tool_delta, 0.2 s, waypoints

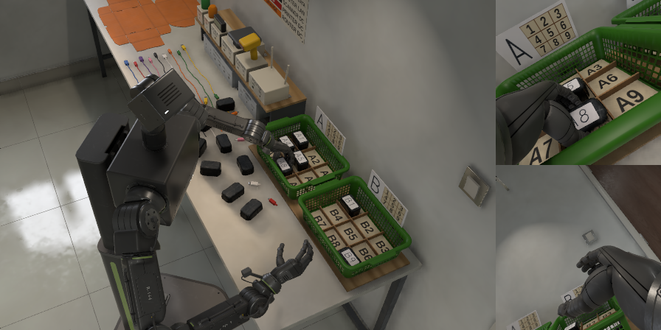R 152 1313 910, 25 0 97, 84 -49 -21, 66, tips 13 0 105, 17 78 105, 3 78 105, -10 80 102, -23 80 90. L 158 1521 1420, 14 96 -24, -91 2 -42, 46, tips 13 -8 105, 18 -67 106, 3 -66 106, -10 -66 102, -23 -65 92. Base. Camera 2370, 1 73 68, 100 -1 0

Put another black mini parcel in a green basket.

R500500500500500501501t500499501i500500500m500500500r500500500l500501500 L501500496500500500503t500501500i500498500m500498500r500496500l500498500 B500500500
